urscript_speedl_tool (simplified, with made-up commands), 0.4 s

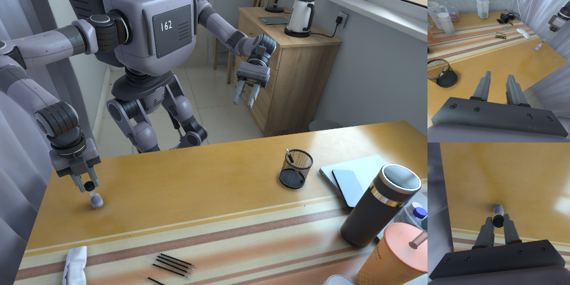R -317 528 425, 0 100 -1, 84 0 54, 24. L 104 420 670, -34 57 -75, -91 -1 41, 36. Camera 624, 2 66 75, 100 -3 0

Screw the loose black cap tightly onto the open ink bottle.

right: speedl(in_tool([-0.002, -0.001, 0.042, 0.00, 0.00, 0.00]), a=5)
right: rq_move(255)
left: speedl(in_tool([0.000, 0.000, 0.000, 0.00, 0.00, 0.00]), a=5)
left: rq_move(158)
